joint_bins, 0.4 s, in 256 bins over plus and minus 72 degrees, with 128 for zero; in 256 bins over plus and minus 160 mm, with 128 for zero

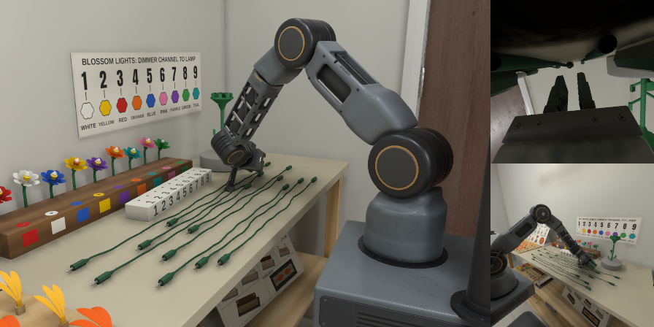R joints 22 43 101 -86 57 -42, 484 -341 40, -6 -88 -47, 100 -6 0, 20. Torso joints 391. Base. Camera 51 790 366, 37 -89 -25, -92 -38 0

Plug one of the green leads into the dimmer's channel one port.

132 133 124 124 126 130 53 128 128 128 128
